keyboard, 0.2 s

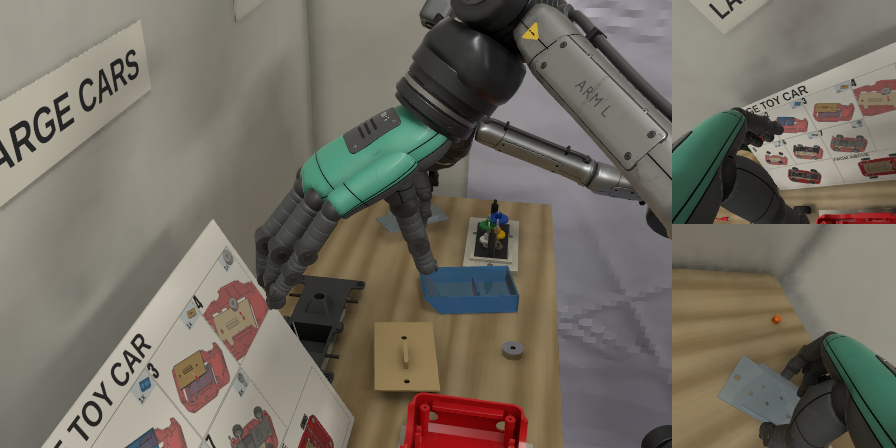R 110 605 1097, -1 100 1, -40 -1 92, 31, tips 15 13 124, 15 76 125, 6 44 71, -9 40 63, -21 40 57. L 3 314 482, 0 100 0, 99 0 15, 96, tips 15 12 123, 21 -106 124, 4 -106 125, -13 -107 122, -28 -104 102. Base. Camera 654, -1 50 87, 100 3 0

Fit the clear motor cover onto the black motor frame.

R> d16 r27 s5 q3 x15 index 1 0 0 middle 0 0 -1 ring 0 0 -1 little 1 1 -2
